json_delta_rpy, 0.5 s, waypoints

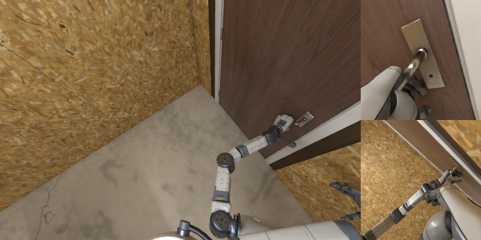R 239 -235 1155, -19 98 -5, 98 18 -4, 96, tips 15 -12 123, 21 106 124, 4 106 125, -13 107 122, -28 104 102. L 615 -125 935, 27 -44 -86, -86 30 -42, 20, tips 15 -29 124, 21 -64 126, 4 -64 125, -12 -65 122, -29 -70 109. Camera 170 227 2007, 32 24 -92, 23 -96 -17

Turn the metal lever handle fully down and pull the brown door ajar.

{"right": {"position": {"x": 0.9, "y": -0.9, "z": -0.4}, "rotation": {"roll": 0.1, "pitch": 0.1, "yaw": 0.0}, "thumb": {"thumb_x": 0.0, "thumb_y": 0.1, "thumb_z": 0.0}, "index": {"index_x": 0.0, "index_y": -0.1, "index_z": 0.0}, "ring": {"ring_x": 0.0, "ring_y": -0.1, "ring_z": 0.0}}, "left": {"position": {"x": -25.4, "y": 17.5, "z": -13.8}, "rotation": {"roll": -0.5, "pitch": 2.5, "yaw": -1.8}, "grip": 0.21, "thumb": {"thumb_x": -0.4, "thumb_y": 0.4, "thumb_z": 0.2}, "index": {"index_x": 0.0, "index_y": 0.2, "index_z": 0.0}, "middle": {"middle_x": 0.0, "middle_y": 0.1, "middle_z": 0.0}, "ring": {"ring_x": 0.0, "ring_y": -0.1, "ring_z": 0.0}, "little": {"little_x": -0.2, "little_y": 10.1, "little_z": -0.5}}}
